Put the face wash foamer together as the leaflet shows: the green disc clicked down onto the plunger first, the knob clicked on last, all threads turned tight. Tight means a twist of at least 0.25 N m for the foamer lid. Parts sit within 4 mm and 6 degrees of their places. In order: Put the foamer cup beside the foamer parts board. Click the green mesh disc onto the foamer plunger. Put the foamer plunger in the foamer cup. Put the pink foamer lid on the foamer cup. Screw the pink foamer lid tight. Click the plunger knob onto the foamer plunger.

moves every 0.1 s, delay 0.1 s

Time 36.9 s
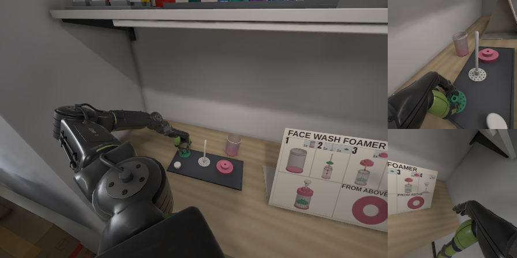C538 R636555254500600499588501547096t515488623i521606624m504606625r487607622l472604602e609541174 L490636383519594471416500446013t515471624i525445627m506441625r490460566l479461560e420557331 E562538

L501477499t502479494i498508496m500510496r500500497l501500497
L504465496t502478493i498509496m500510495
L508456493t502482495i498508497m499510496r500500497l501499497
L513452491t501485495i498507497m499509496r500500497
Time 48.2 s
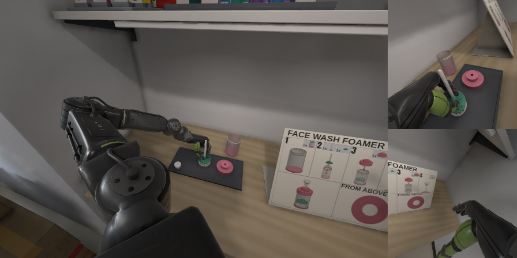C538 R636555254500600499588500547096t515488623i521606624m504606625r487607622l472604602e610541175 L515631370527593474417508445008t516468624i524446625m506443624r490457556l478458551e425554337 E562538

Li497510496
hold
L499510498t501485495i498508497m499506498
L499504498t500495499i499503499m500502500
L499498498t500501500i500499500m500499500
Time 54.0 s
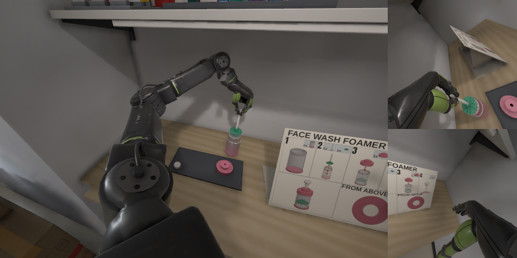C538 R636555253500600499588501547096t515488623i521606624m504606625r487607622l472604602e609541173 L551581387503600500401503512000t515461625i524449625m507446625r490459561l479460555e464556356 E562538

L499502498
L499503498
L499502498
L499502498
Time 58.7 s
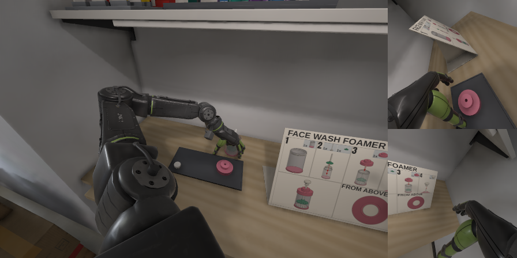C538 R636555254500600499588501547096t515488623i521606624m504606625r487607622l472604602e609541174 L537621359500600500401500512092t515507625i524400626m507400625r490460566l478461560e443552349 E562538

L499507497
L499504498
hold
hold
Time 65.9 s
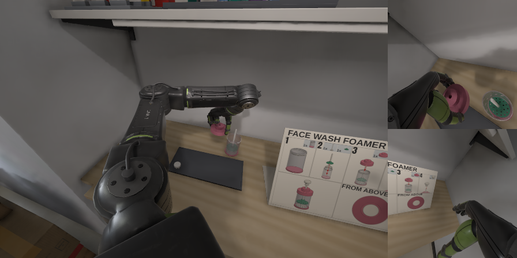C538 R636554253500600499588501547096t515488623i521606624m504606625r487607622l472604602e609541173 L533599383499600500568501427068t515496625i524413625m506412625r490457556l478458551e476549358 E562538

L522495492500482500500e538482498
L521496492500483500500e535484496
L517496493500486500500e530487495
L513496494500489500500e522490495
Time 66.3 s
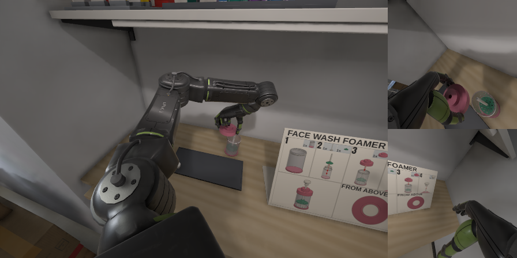C538 R635555253500600499588501547096t515488623i521606624m504606625r487607622l472604602e608541173 L542598380499600500585501447068t515496625i524413625m506412625r490457556l478458551e490542356 E562538

L509497495500492500500e518494496
L506498497500495500500
L504499498500497499500
L502499498500498499500
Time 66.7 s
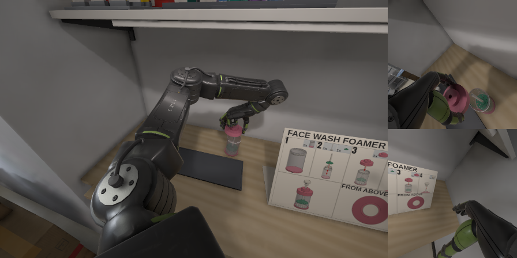C538 R635555253500600499588501547096t515488623i521606624m504606625r487607622l472604602e608541173 L546598379499600500590501457068t515496625i524413625m506412625r490457556l478458551e495540355 E562538

Le504495498
L500498498
hold
hold
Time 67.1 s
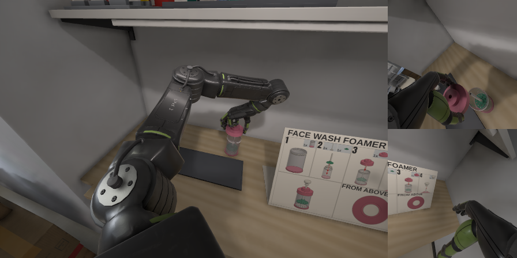C538 R635554253500600499588501547096t515488623i521606624m504606625r487607622l472604602e608541174 L547597379500600500591500458068t515496625i524413625m506412625r490457556l478458551e496539355 E562538

hold
R499499499 L503501506501499500500
L507503514e515496496
L509505518502500500500e517496495
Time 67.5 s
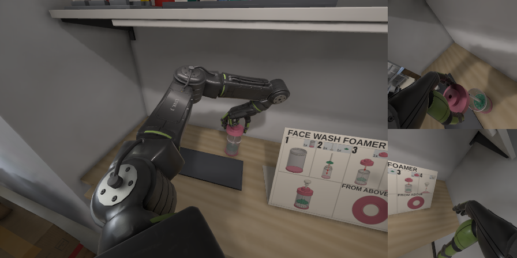C538 R635554254500600499588501547096t515488623i521606624m504606625r487607622l472604602e609541174 L548599382499600500591501459068t515496625i524413625m506412625r490457556l478458551e499539354 E562538

L510506517
L505512510
L501513503501500499500
L499512500
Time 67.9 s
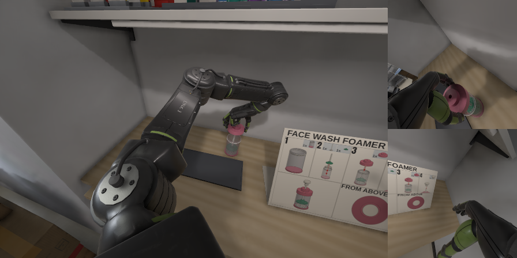C538 R635555253500600499588501547096t515488623i521606624m504606625r487607622l472604602e608541173 L551604387500600502591501458068t515496625i524413625m506412625r490457556l478458551e502541353 E562538

L499509499
L500506498
L500502498
L500500499
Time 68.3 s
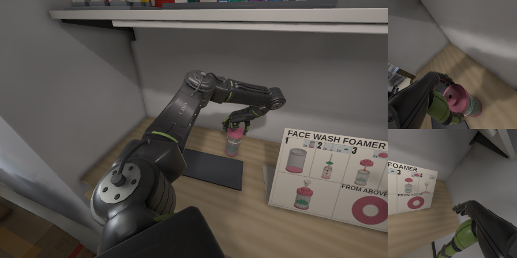C538 R635555253500600499588501547096t515488623i521606624m504606625r487607622l472604602e608541173 L551607387500600502591501458068t515496625i524413625m506412625r490457556l478458551e503542353 E562538

hold
hold
hold
L497503499498501496500
L496508499496501493500
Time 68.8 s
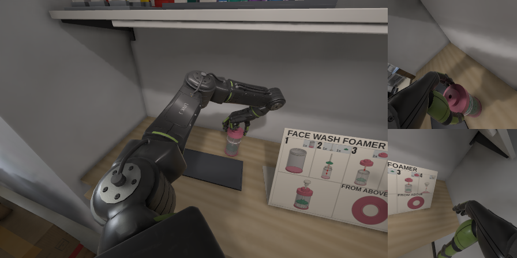C538 R635555253500600499588501547096t515488623i521606624m504606625r487607622l472604602e608541173 L551608387501600502591500458068t515496625i524413625m506412625r490457556l478458551e502542354 E562538

L495511500496500493500
L496511500497500493500
L497508499498500495500t503463495
L499505499
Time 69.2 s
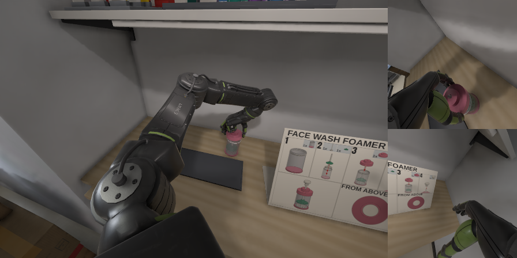C538 R635555253500600499588501547096t515488623i521606624m504606625r487607622l472604602e609541173 L550613387511599497590488458068t515496625i524413625m506412625r490457556l478458551e496545355 E562538

L501502498
L502500497
L502499497
L502499497501500501500
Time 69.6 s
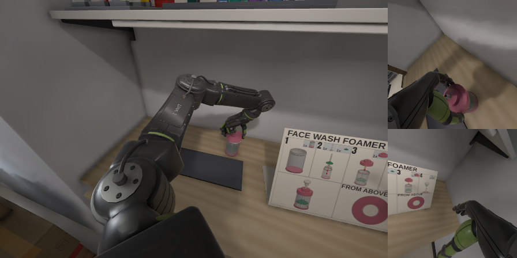C538 R635555253500600499588501547096t515488623i521606624m504606625r487607622l472604602e608541173 L551614387512599496590488458068t515496625i524413625m506412625r490457556l478458551e497545355 E562538

L502500497502500503500
L501501498503500506500
L501501498503500507500
L501501498503500507500
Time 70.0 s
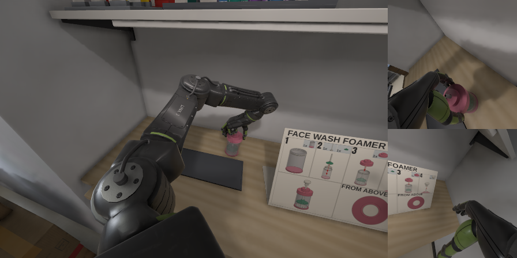C538 R635555253500600499588501547096t515488623i521606624m504606625r487607622l472604602e609541173 L551615387506600499590495458068t515496625i524413625m506413625r490457556l478458551e502546354 E562538

L500502498
L498503499501500501500
L498503499
hold
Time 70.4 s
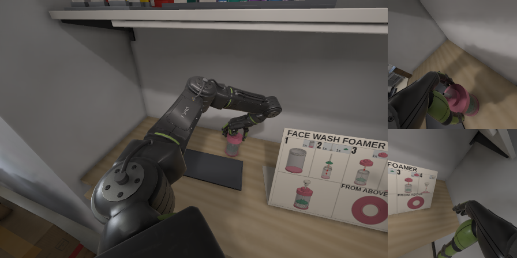C538 R635555254500600499588501547096t515488623i521606624m504606625r487607622l472604602e608541174 L551616387501600502591500457068t515496625i524413625m506413625r490457556l478458551e504546354 E562538

hold
hold
L498506499
L498508499500502500500
L498508499500511500500e497498501
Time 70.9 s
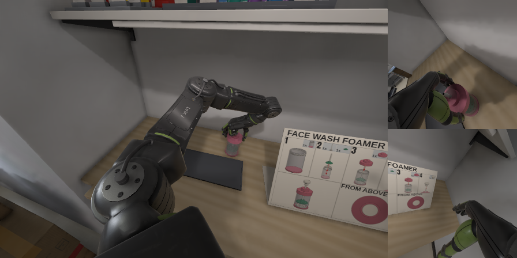C538 R635555254500600499588501547096t515488623i521606624m504606625r487607622l472604602e609541174 L552616387501600502590500457068t515496625i524413625m506413625r490457556l478458551e504547354 E562538

L498508500499522500500
L498508501499535501500
L498508501499545501500
L498509500499549500500
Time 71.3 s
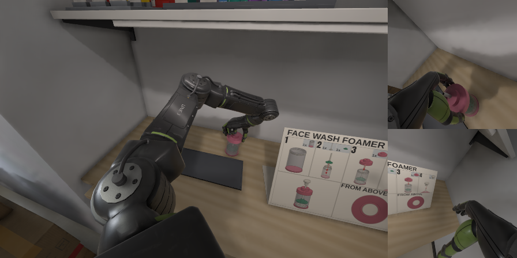C538 R636554254500600499588501547096t515488623i521606624m504606625r487607622l472604602e609541175 L552616388501600502567500426068t516496625i524413625m506413625r490457556l478458551e494544357 E562538

L498509500499551500500
L498509500499551500500
L498509500499551500500
L498509499499551500500
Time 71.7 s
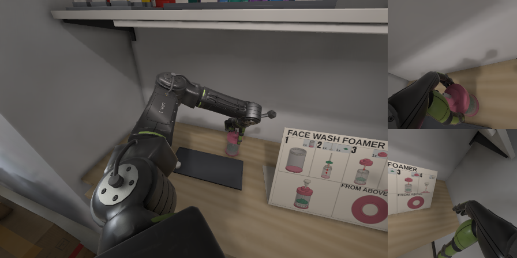C538 R636554254500600499588501547096t515488623i521606624m504606625r487607622l472604602e609541175 L553616388502600500499500400068t516496625i524413625m506413625r490457556l478458551e475546358 E562538

L498509499499550500500
L498509499499546500500
L497509499499540500500
L497509499499537500500
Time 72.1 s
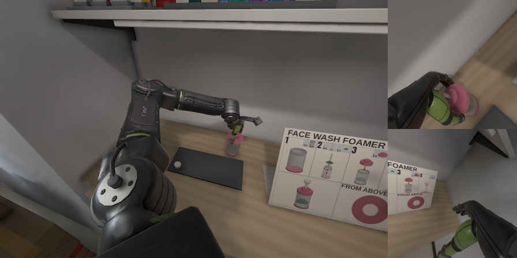C538 R636554254500600499588501547096t515488623i521606624m504606625r487607622l472604602e609541175 L553616388502600499434500425068t516496625i524414625m506413625r490457556l478458551e462550356 E562538

L497509499499535500500
L497509500500533500500
L497509500500532500500
L498508500500532501500
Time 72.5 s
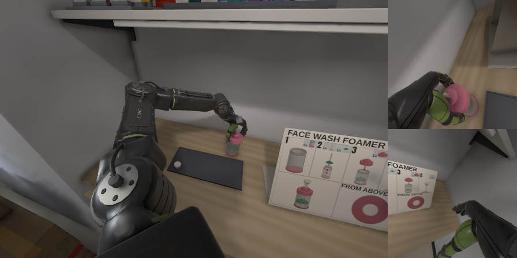C538 R636554254500600499588501547096t515488623i521606624m504606625r487607622l472604602e609541175 L553616388501600499406501466068t517496625i524414625m506413625r490457556l478458551e461551356 E562538

Re500500499 L498508500500533501500e514510503
Re500500499 L498508500499535500500e518516504
L498508499499542500500e529517504
L498508499500546500500
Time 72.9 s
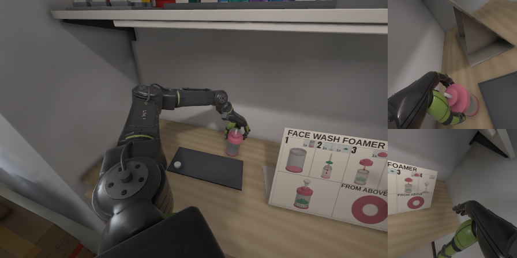C538 R636554254500600499588501547096t515488623i521606624m504606625r487607622l472604602e609541175 L553617388500600498401500516068t517496625i524413625m506413625r490457556l478458551e469555358 E562538

L498507499500539500500
L498506499500528500500
L498503499500516500500
L498500499
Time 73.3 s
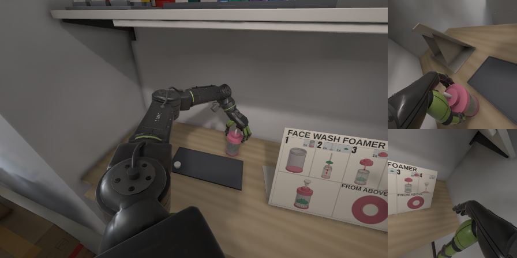C538 R636554254500600499588501547096t515488623i521606624m504606625r487607622l472604602e609541174 L553616387500600499422501562068t517496625i524413625m506413625r490457556l478458551e480558358 E562538

L498500499500501501500
hold
hold
Lt501464495i499518499m500517497
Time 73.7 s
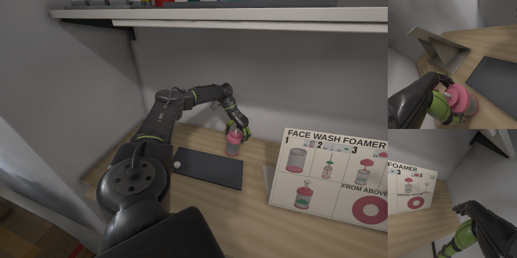C538 R635554254500600499588501547096t515488623i521606624m504606625r487607622l472604602e609541174 L552616387499600498423500564068t517496625i524413625m506413625r490457556l478458551e480558358 E562538

Lt500482500i499508500m500508499
L499499500t500501500i500499500m500500501
Lt500502500i500498500m500498500
L499498499t500504500i500496500m500496500
L499496499t499510500i500488500m500488500r500501502l500501502
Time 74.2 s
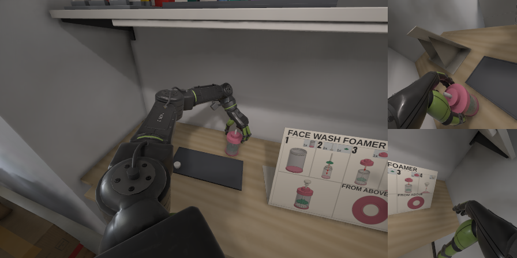C538 R635554254500600499588501547096t515488623i521606624m504606625r487607622l472604602e609541174 L552616387498600498423500564074t517499625i524410625m506410625r490457556l478458551e480558358 E562538

L499494500500498500500i499488500m500488500r500501504l500501503
L499494499500490500500t499505500i499493500m500492500r500503505l501502506
L499496499500479500500t499500500m500498500r500501506l501501503
L498498499500466500500t499499500i500501500
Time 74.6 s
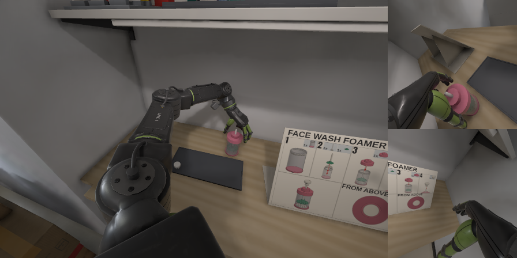C538 R635554253500600499588501547096t515488623i521606624m504606625r487607622l472604602e608541173 L552615387498600498414500551093t516507624i523399625m506399625r490460561l478460556e475557357 E562538

L498499499500457500500m500501500r500500504l500500502
L499499498500457500500r500500502
L499499498500462500500r500500502
L499499498500464500500l500500502e484494497
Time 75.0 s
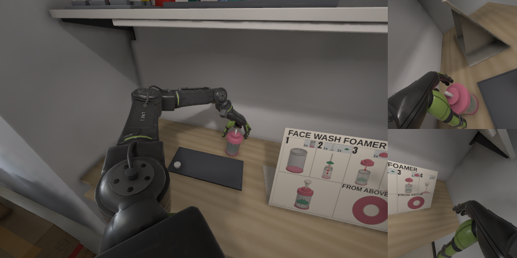C538 R636554253500600499588501547096t515488623i521606624m504606625r487607622l472604602e609541173 L552615387499600497400499492092t515507624i524400625m506400625r490460565l478460557e461555356 E562538

L500498498500465500500
L500499498500465500500
L499500498500464501500l501501501
L499498498500462501500
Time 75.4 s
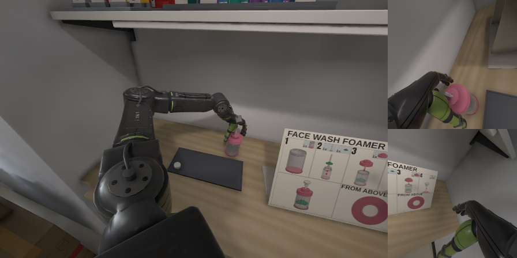C538 R636555253500600499588501547096t515488623i521606624m504606625r487607622l472604602e609541173 L551616387500600497418499443092t515507624i524400625m506400625r490460566l478460559e458554355 E562538

L500498499501460501500
L499499499501457501500e522499506
L499499499501452501500
L500498499501450501500e540498507
